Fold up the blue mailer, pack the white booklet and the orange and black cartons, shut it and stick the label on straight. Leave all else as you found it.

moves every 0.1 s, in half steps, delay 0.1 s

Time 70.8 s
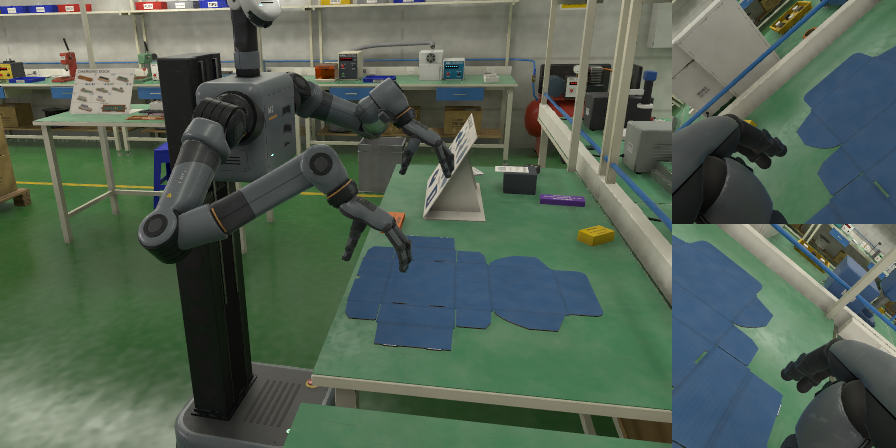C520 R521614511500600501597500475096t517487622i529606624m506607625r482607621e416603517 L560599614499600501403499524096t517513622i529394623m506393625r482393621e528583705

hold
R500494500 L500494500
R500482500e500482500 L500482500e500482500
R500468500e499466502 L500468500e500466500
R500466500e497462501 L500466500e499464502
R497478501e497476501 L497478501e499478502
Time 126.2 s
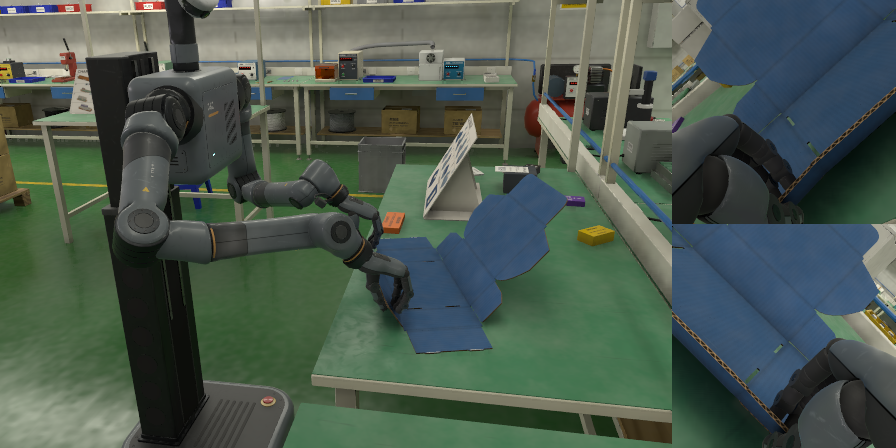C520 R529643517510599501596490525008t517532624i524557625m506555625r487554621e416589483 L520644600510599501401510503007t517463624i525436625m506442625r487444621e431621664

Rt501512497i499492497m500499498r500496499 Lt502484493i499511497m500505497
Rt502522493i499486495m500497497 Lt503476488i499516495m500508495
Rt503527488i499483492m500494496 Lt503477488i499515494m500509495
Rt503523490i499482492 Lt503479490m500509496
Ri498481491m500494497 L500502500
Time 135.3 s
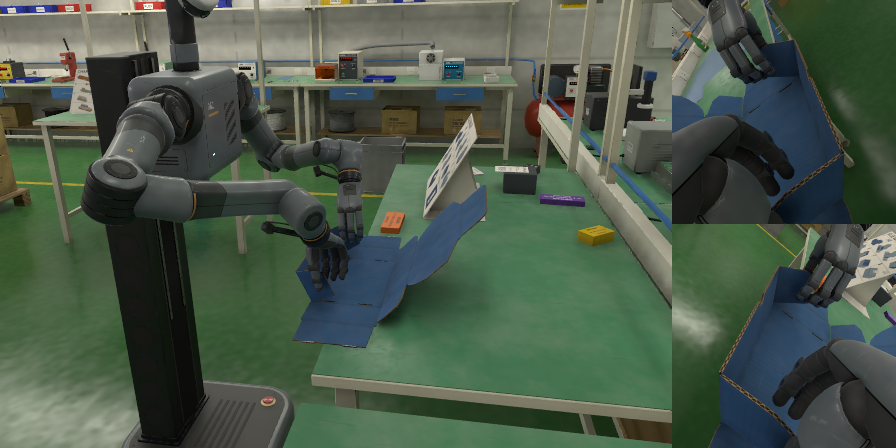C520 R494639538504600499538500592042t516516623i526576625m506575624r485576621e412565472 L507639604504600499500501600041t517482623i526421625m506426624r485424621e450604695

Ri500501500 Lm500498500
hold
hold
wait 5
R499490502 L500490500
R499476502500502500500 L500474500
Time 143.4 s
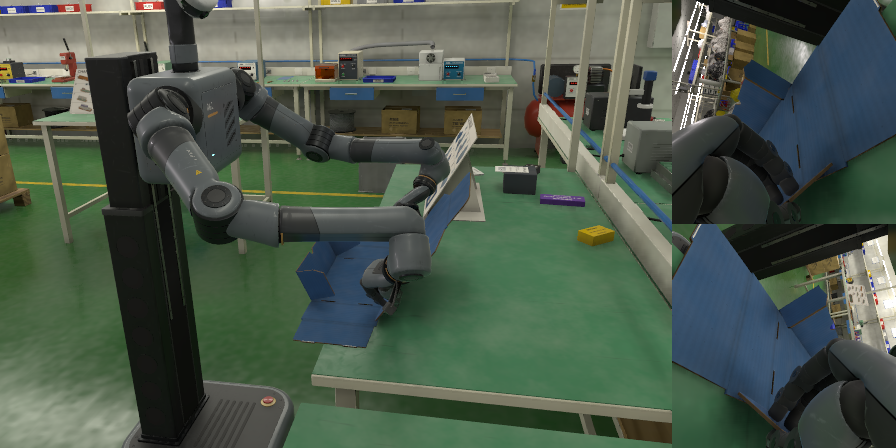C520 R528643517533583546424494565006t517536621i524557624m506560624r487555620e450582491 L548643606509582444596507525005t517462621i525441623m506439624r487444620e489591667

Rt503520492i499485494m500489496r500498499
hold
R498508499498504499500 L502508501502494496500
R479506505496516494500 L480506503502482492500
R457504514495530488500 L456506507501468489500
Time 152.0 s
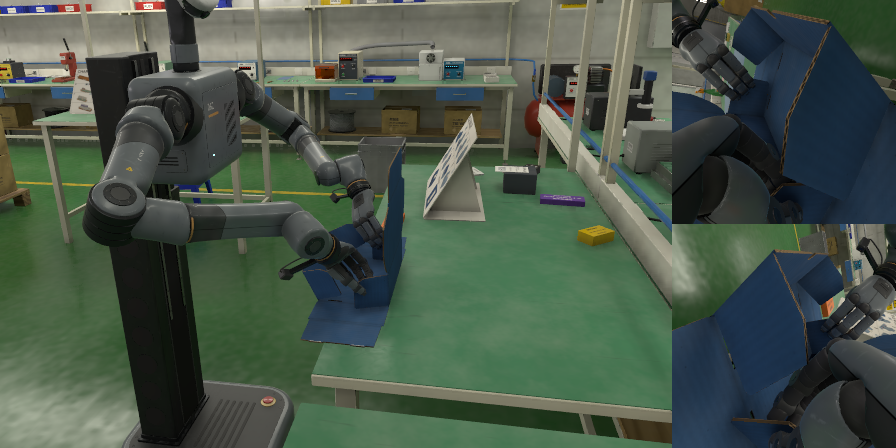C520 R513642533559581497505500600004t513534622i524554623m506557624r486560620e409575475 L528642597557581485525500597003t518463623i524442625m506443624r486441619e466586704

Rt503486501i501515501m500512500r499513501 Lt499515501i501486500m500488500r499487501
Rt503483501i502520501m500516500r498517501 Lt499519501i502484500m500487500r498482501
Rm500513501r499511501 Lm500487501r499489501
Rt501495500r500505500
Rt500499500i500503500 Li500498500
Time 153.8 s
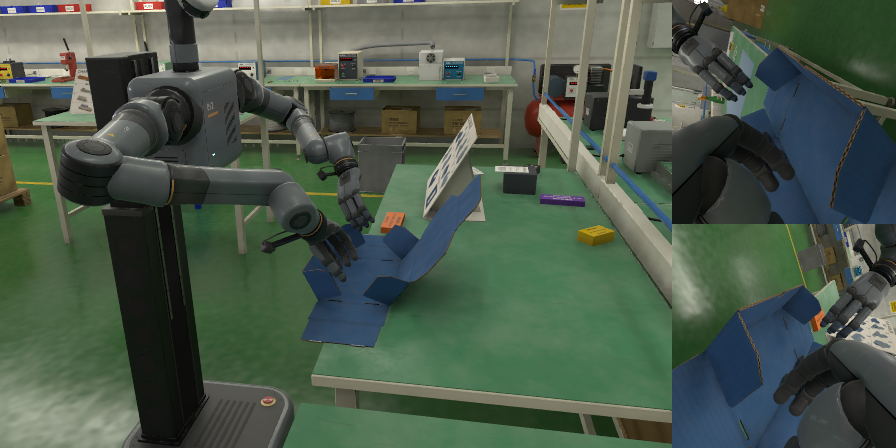C520 R502627525548588500503498600043t517517623i526576625m506577625r485577621e404556471 L518628601551585487524501597044t517484624i526424625m506423625r485423621e465575711

R463490414520500531500 L485476486503466517500
R457510417525500526500 L485474486501466516500
R456524424529500522500 L483474485500464513500
R460534430534502517500 L485476486500464513500
R467540438536502514500 L485480486497464514500
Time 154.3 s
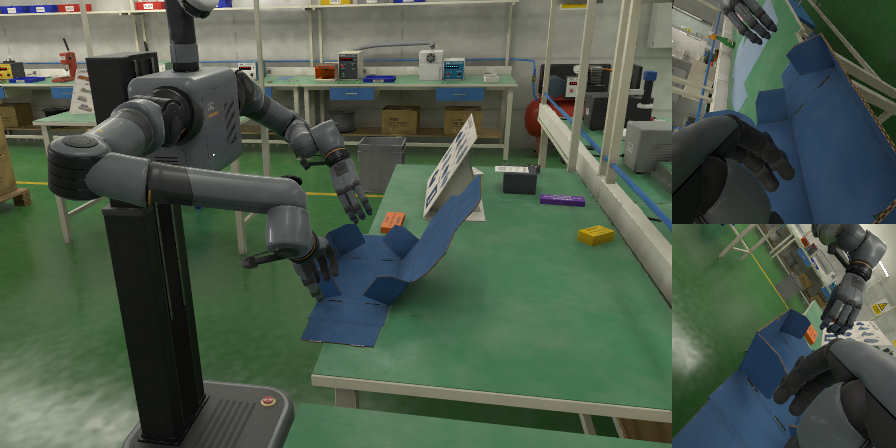C520 R491627504526594521505477597043t517517623i526576625m506577625r485577621e399554471 L513621598540592504490500600044t517484624i526424625m506423625r485423621e465585705

R475546449536500514500 L483486485495464513500
R483548458535500511500 L481496484495464511500
R490550463535500511500 L480504483495464511500
R491550464536500509500 L478510482493464510500
R492548467536498509500 L478512482491464509500
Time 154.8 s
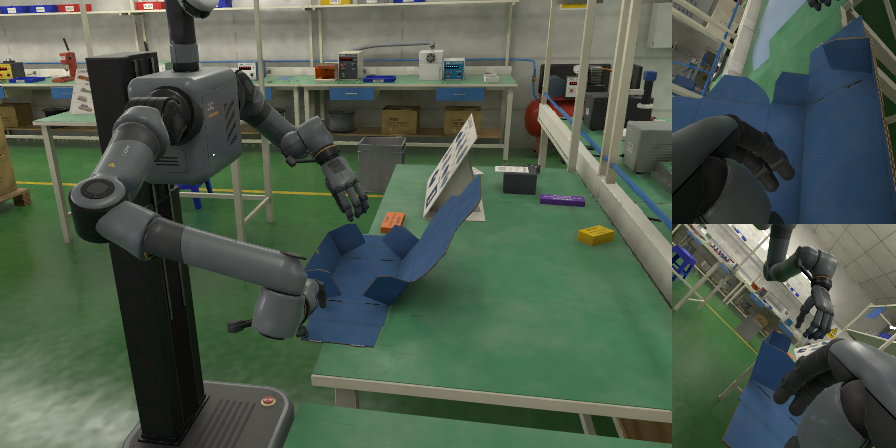C520 R485639493517584552509446584043t517517623i526576625m506577625r485577621e404574475 L507619594527596511457502590044t517484624i526424625m506423625r485423621e466595696

R492548467535498511500 L478512482491466509500
R494536477525498508500 L478510482490466506500
R497518492512498504500 L477510484489464503500
L474510485487464503500
L474510485487464503500
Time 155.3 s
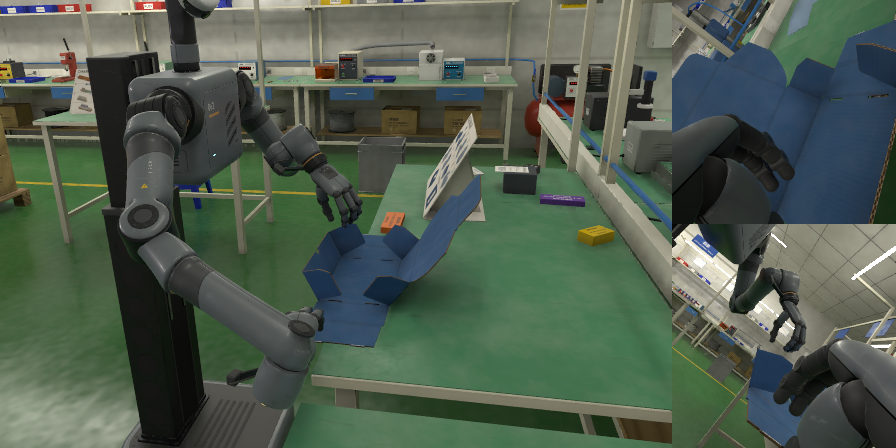C520 R484648488512570570511429569043t517517623i526576625m506577625r485577621e420587482 L501622589517598509429506570044t517484624i526424625m506423625r485423621e460606686

L477510484487464503500
L478512482487466500500
L476512481486466497500
L475512483486466497500
L472512484486466497500
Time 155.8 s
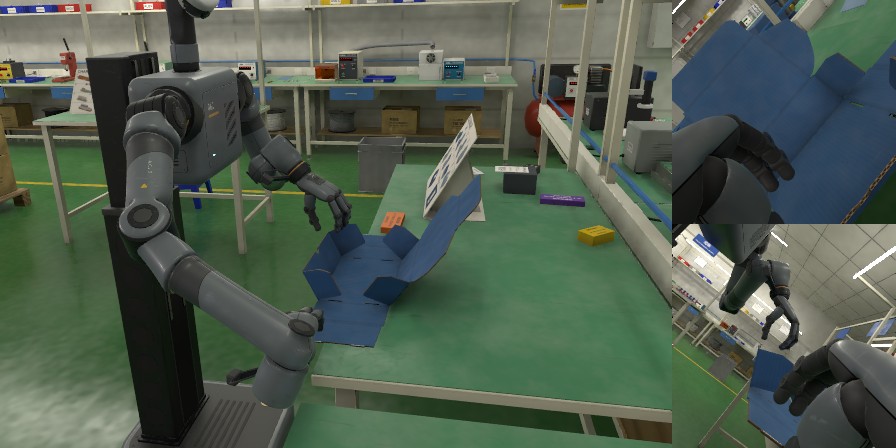C520 R483648487511571570511429570043t517517623i526576625m506577625r485577621e420587482 L494625584516599501410514542044t517484624i526424625m506423625r485423621e451614677

L475512483486466497500
L480510485490472497500e480512474
Le495504488
hold
L502500501500500500500
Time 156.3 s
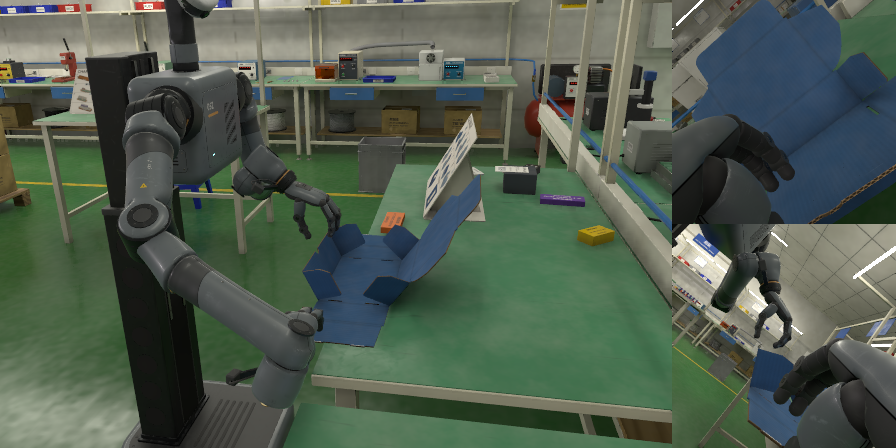C520 R483648487512571570511430570043t517517623i526576625m506577625r485577621e420586482 L489627580518598497404519520044t517484624i526424625m506423625r485423621e444618670

hold
hold
R503522524500502500500 L503520504497502496500
R507542548502504501500 L506540505497502492500
R508538558502504501500e488516510 L508548506498502490500
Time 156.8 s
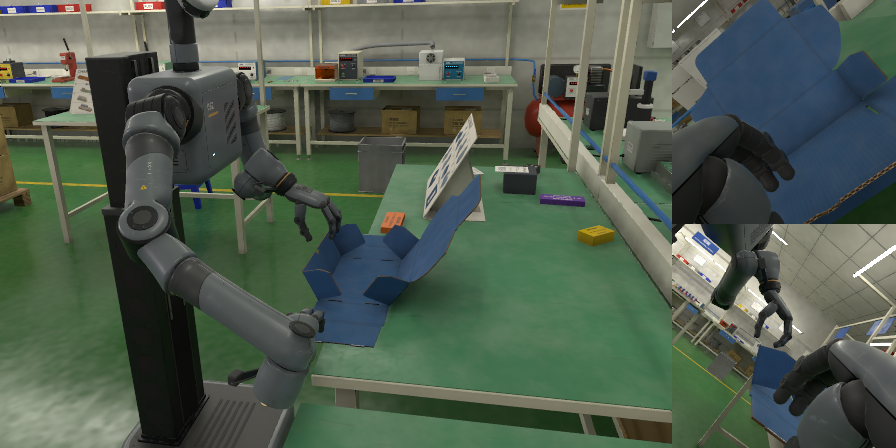C520 R484652492512571570512429569043t517517623i526576625m506577625r485577621e419589483 L490632581521598495404522520044t517484624i526424625m506423625r485423621e443617673

R510520555 L506546505498502490500
R510508550 L506548505498502490500
R510502546 L506544505497502492500
R506500528 L505526503
L502510501499500497500
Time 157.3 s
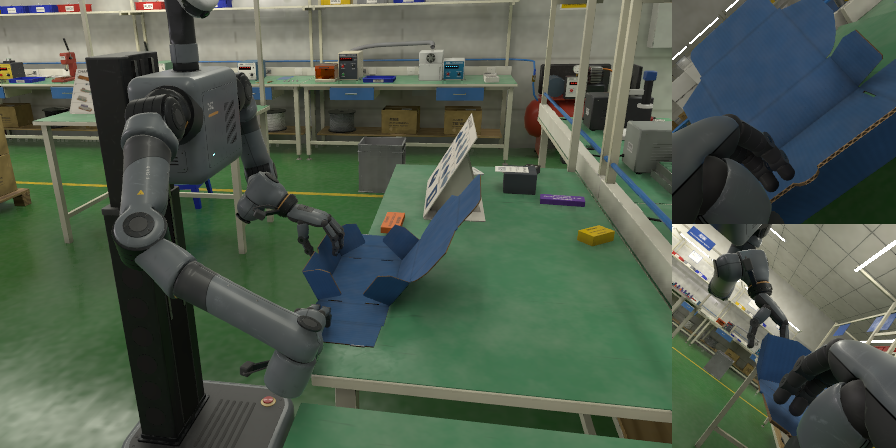C520 R487655505513571570513429569043t517517623i526576625m506577625r485577621e416591484 L492642582528596494407529521044t517484624i526424625m506423625r485423621e442615679

L500500500e507498504
hold
hold
Rt500503500i500498500m500497500r500497500 Lt500496500i500503500m500503500r500503500
Rt500505500i500495500m500495500r500495500 Lt500494500i500505500m500505500r500505500
Rm500495500 Lm500505500r500505500
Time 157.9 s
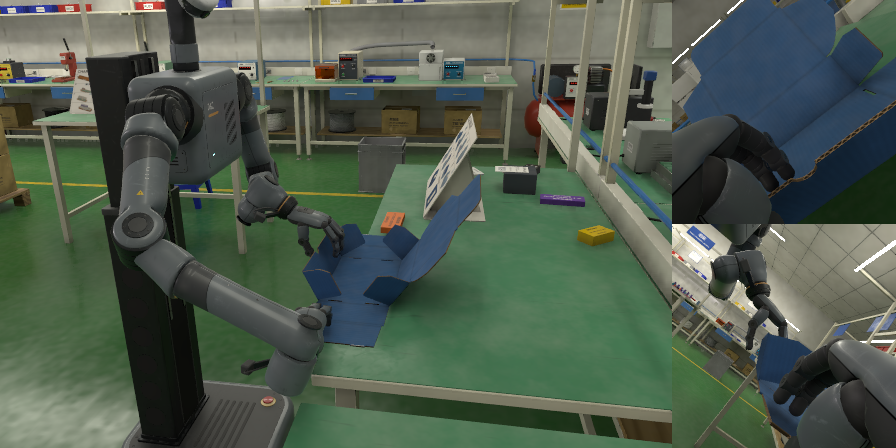C520 R487655505513570570513429569042t517517623i526576625m506576625r485577621e415591484 L492643582529595493407530521042t517483624i526424625m506424625r485424621e443615680

Rt500504500i500495500m500495500r500495500 Lt500495500i500505500m500505500r500505500
Rt500504500i500495500m500495500r500495500 Lt500496500i500505500m500505500r500505500
Ri500495500m500495500 Lt500496500i500505500m500505500r500505500
Rt500504500i500495500m500494500r500496500 Lt500496500i500505500m500505500r500506500
Rt500504500i500495500m500499500r500496500 Lt500496500i500505500m500505500r500505500
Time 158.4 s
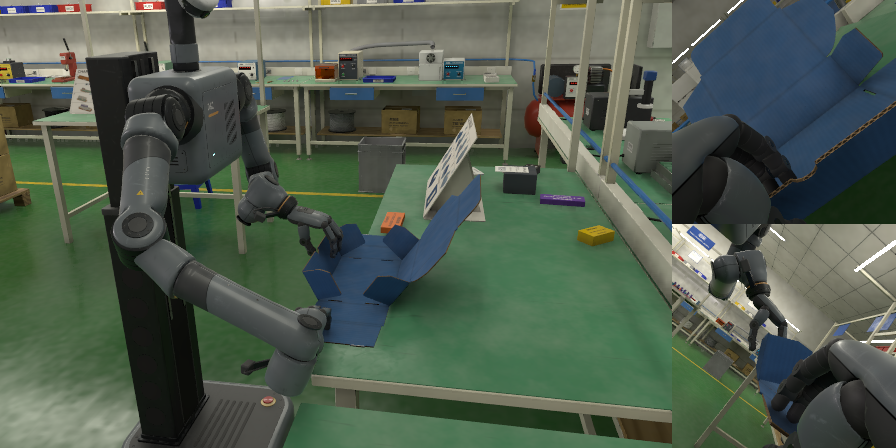C520 R487655505513570570513429569027t517524623i525567625m506568625r485568621e415591484 L492643582529595493407530521025t517475624i525433625m506433625r486433621e443615679

Rt500504500i500495500r500496500 Lt500496500i500505500m500505500r500506500
Rt500504500i500499500m500500499r500496500 Lt500496500i500505500m500505500r500506500
Rt500504500r500496500 Lt500495500i499505500m500505500r501506500
Rt500504500r500496500 Lt500495500i499505500m500505500r501506500
Rt500504500r500495500 Lt500495500i499506500m500505500r501506500
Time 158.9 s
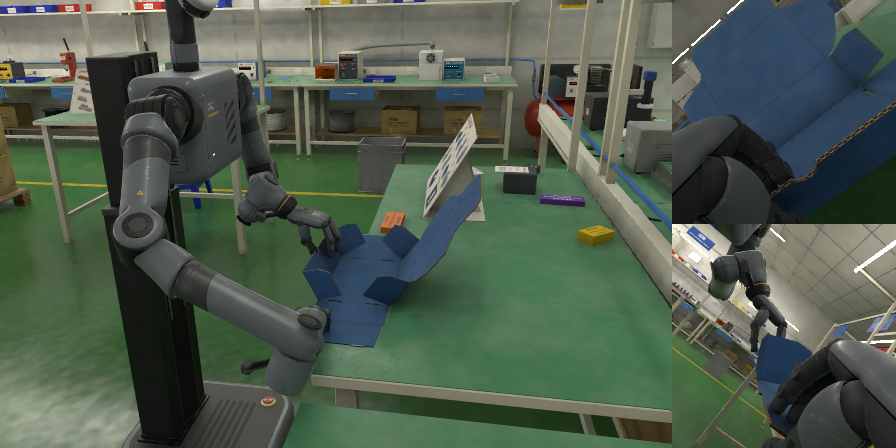C520 R487655505513570570513429569021t517529624i525566625m506567625r486563621e415591484 L492643582529595493407530521013t517469624i525440625m506440625r486441621e443615679

Rt501504499i500496499m500499500r500499500 Lt500495500i499506500m500506500r501506500
Rt501506498i500495498m500498499r500498499 Lt500495500i499506500m500506500
Ri500494499 Lt500495500
Rt500505499m500498500 Lt500494498i500504498m500501499r500502499
Lt502483493i499509495m500503497r500504498
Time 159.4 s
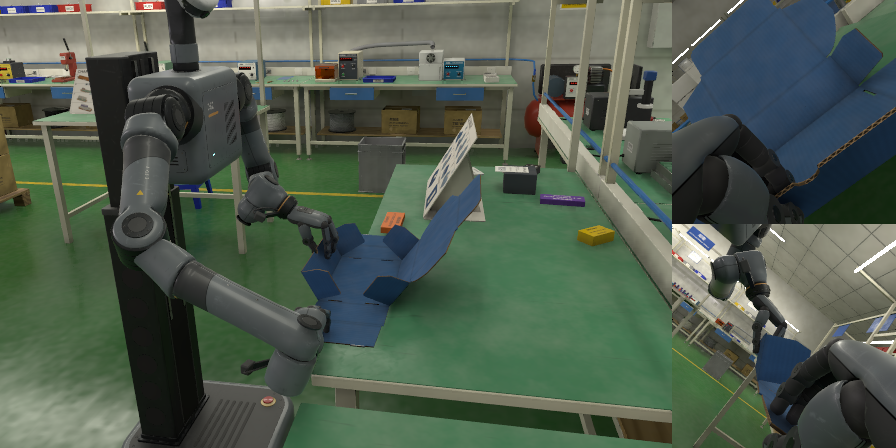C520 R487655505513570570513429569017t517532623i525564624m506567624r486562621e415591484 L492642582529595493407530521001t517464624i524447626m506447625r487448622e443615679

Rt500505499m500498500 Lt503474488i499514493m500506496r500505498
Rr500499500 Lt504472487i499515493m500507496
Li499515493m500507496
hold
hold
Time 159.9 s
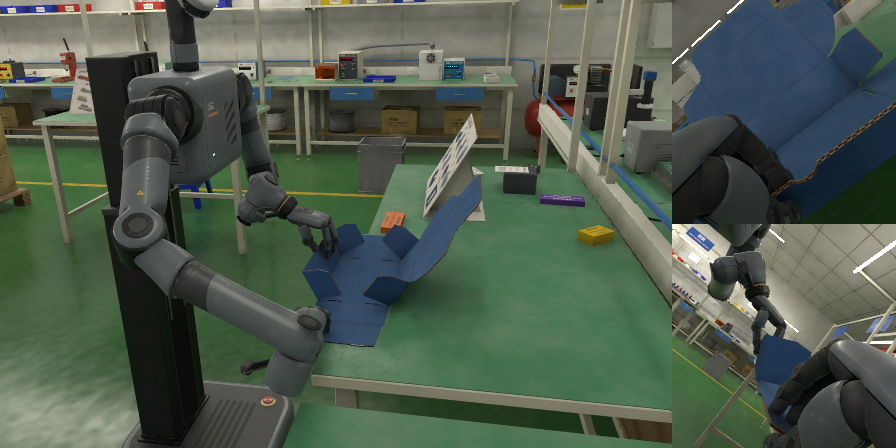C520 R487655505513570570513429569016t517532623i525564625m506566624r486562621e415591484 L492643582529595493407530521000t517462623i524448624m506447624r487448621e443615679

R499500502497500501500 Lm500507497r500505498
R499498502
R499496502496500500500
R501494503496500500500
R502494501t500506498i500494498m500497499r500498500
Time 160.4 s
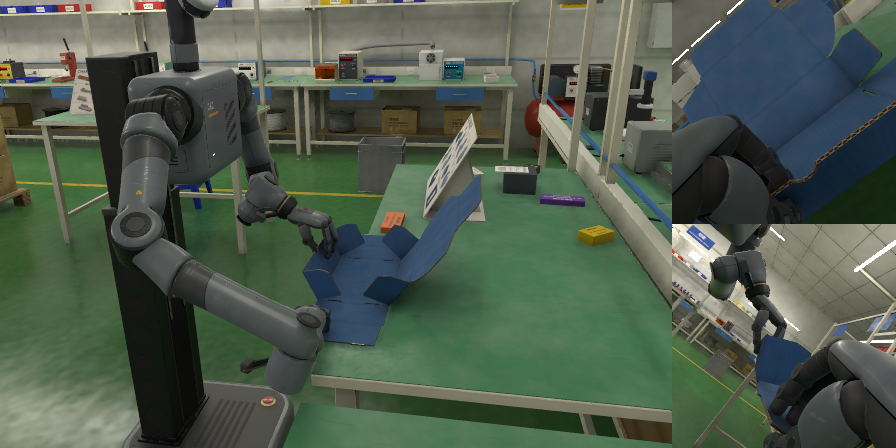C520 R487654505513571569513430570015t517533623i525564625m506566624r486561621e414590483 L492643582529595493407530521000t517462623i524448624m506447624r487448621e443615680

R500494500497500501500t500507498i499493498m500497499r500499500
R499494502t500507498i499492498m500497499r500498500
R499494502496500500500t500507498r500498499
R500494500t500507498i499492498m500497499r500497499
R500496500496500503500t500508498i499492497
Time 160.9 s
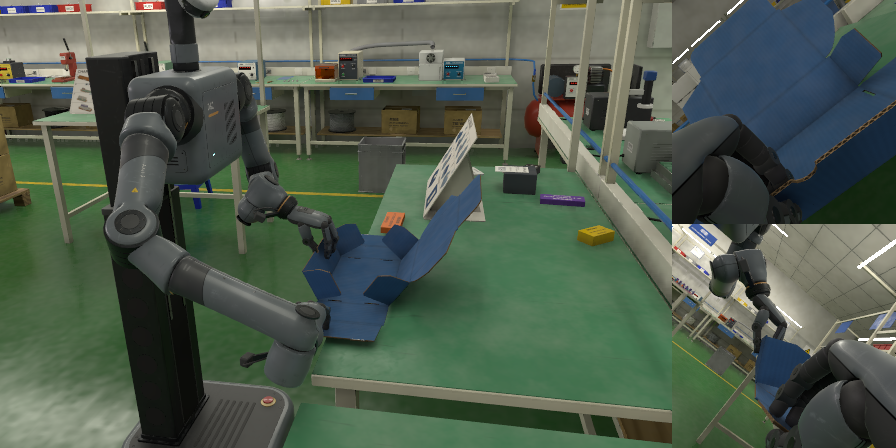C520 R487652505513573567513431571010t517536622i525562625m506563624r486560621e412589482 L492643582529595494407530521000t517462623i524448624m506447624r487448621e443615680

Rt501508498i499491497m500497499
R500500500t501509498i499491497
Rt501509497i499491497m500497499r500498499
R500502500498500499500t501510497i499490497m500496499r500497499
Rt501511496i499489496
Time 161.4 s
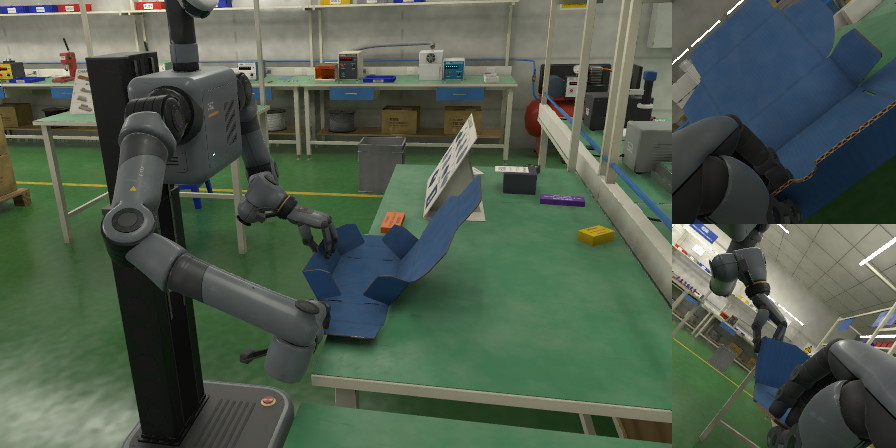C520 R487652505513573567514432572007t517539621i525561624m506563624r486559620e412588482 L492643582529595493407530521000t517462623i524448624m506447624r487448621e443615679

R500502500i499488496m500495498
R501496503496500500500t501512496
R503470508483498503500t501512496i499487495m500494498r500497499
R506442519470498507500e465432462
R507428530465500507500t502513496i499486495r500497499
